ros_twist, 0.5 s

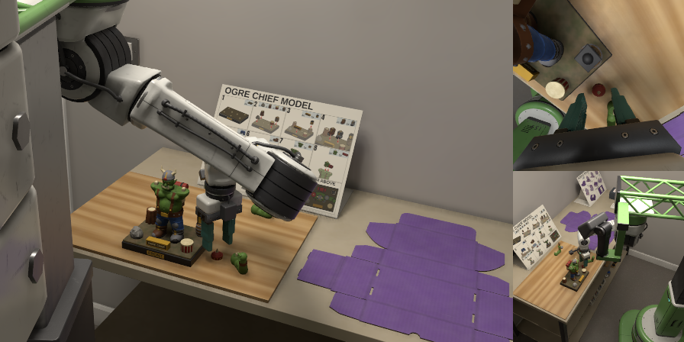R 569 -215 894, 0 0 -100, 61 -80 0, 46. Base. Camera -626 -253 1651, 90 -3 -43, 0 -100 7

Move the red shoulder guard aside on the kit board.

twist: {linear: {x: 0.002, y: 0.000, z: -0.058}, angular: {x: -0.02, y: 0.01, z: 0.00}}
gripper: {position: 0.046}
cmd_vel: {linear: {x: 0.000, y: 0.000}, angular: {z: 0.000}}
